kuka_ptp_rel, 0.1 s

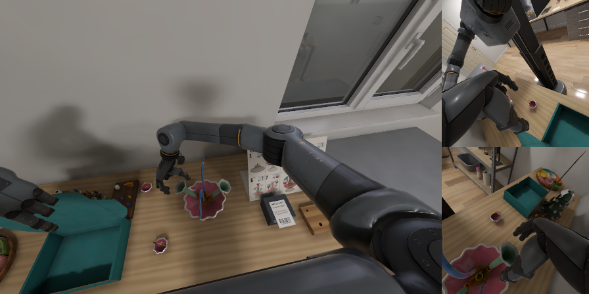R joints 71 17 -77 61 -84 72 133, 458 109 236, -9 -36 -93, -24 91 -33, 80, tips 17 -2 123, 28 95 125, 6 95 125, -13 40 66. L joints 42 124 -50 122 150 -84 -110, 321 386 416, -1 0 -100, 46 89 0, 47, tips 17 -3 124, 27 -89 125, 6 -44 75, -13 -40 66. Torso joints 825. Base. Head -10 48. Camera 128 -14 798, 66 -12 -74, -18 -98 0

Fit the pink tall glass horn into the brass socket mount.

R: PTP_REL {A1 1.18, A2 1.80, A3 0.87, A4 2.54, A5 0.76, A6 1.63, A7 0.31}
R: GRIP(92.8)
L: PTP_REL {A1 0.03, A2 0.01, A3 0.05, A4 0.09, A5 0.00, A6 0.03, A7 0.11}
L: GRIP(46.8)
